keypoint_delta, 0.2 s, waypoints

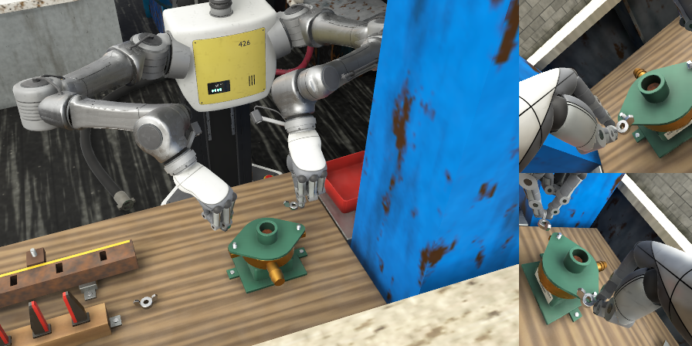R -91 775 721, 6 100 -5, 80 -8 -59, 0, tips 17 39 134, 19 54 135, 7 47 70, -11 45 62. L 78 776 792, 2 100 -8, -25 8 96, 0, tips 17 -40 134, 19 -55 136, 6 -47 73, -11 -44 65. Base. Camera 913, -1 66 75, 100 2 0

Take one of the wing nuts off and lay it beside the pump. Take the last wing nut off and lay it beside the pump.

R478506546500500501500500501t503523491i503478490m500500499r500500499 L489507549499500500496500499t502478492i502524489m500500498r500499497 B500500500
